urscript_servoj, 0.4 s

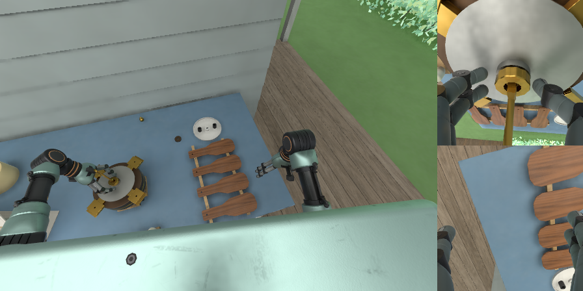R joints -9 10 119 10 -109 -85, 357 -270 247, 0 0 -100, 0 100 0, 126, tips 0 -75 146, 12 74 147, -12 74 147. L joints 9 38 63 61 -87 164, 414 446 168, -4 -41 -91, 100 5 -6, 52, tips 0 35 145, 12 -34 146, -12 -34 147. Torso joints 932. Base. Camera 118 -6 917, 50 -5 -87, -10 -99 0
servoj([-0.1593, 0.1708, 2.0737, 0.1792, -1.9075, -1.4839]) # right
rq_move(0) # right
set_thumb([0.000, -0.075, 0.146]) # right
set_index([0.012, 0.074, 0.147]) # right
set_middle([-0.012, 0.074, 0.147]) # right
servoj([0.1511, 0.6640, 1.0919, 1.0692, -1.5164, 2.8555]) # left
rq_move(150) # left
set_thumb([0.000, 0.035, 0.145]) # left
set_index([0.012, -0.034, 0.146]) # left
set_middle([-0.012, -0.034, 0.147]) # left
set_torso([0.932])
set_base([0.000, 0.000, 0.0000])

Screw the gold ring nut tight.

servoj([0.1550, 0.6600, 1.0924, 1.0567, -1.5209, 2.8488]) # left
rq_move(182) # left
set_thumb([0.000, 0.024, 0.143]) # left
set_index([0.012, -0.025, 0.145]) # left
set_middle([-0.012, -0.024, 0.145]) # left
set_base([0.000, 0.000, -0.0001])
